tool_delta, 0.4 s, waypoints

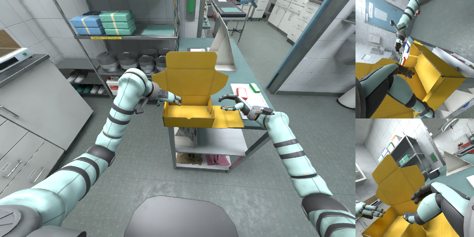R 193 374 381, -99 14 4, 2 -13 99, 32, tips 13 17 104, 18 62 105, 3 62 105. L -46 385 390, -1 90 43, -100 2 -5, 81, tips 13 11 103, 17 -89 104, 3 -89 106. Base. Camera 1343, -1 78 62, 100 1 0

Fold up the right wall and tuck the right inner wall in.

R483454426502482469530t500485500i500515500m500515500 L502432522491525473500t500500500i500500500m500500500 B500500501
